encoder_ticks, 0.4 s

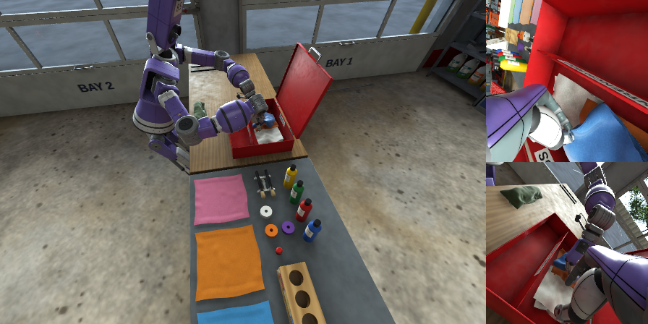R joints 80 73 -49 90 114 -81 -80, 472 -342 1063, 24 0 -97, 0 100 0, 21, tips 15 22 124, 15 72 126, 7 43 74, -10 40 66. L joints 98 3 -93 75 63 -51 -35, 549 -150 938, 57 16 -81, 15 95 29, 0, tips 13 -41 124, 16 -55 125, 6 -45 63, -10 -44 56. Torso joints 475. Base. Camera 262 -1125 1734, 10 64 -76, 98 -18 -2
2960,2874,1492,3075,3346,1132,1133,21,15,22,124,15,72,126,7,43,74,-10,40,66,3164,2079,985,2896,2762,1469,1653,0,13,-41,124,16,-55,125,6,-45,63,-10,-44,56,475,0,0,2048

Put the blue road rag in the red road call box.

2959,2874,1492,3075,3346,1133,1133,21,15,22,124,15,72,125,6,43,73,-10,40,66,3153,2051,990,2841,2801,1443,1645,0,15,-50,121,17,-48,123,6,-45,63,-10,-44,56,475,0,0,2048
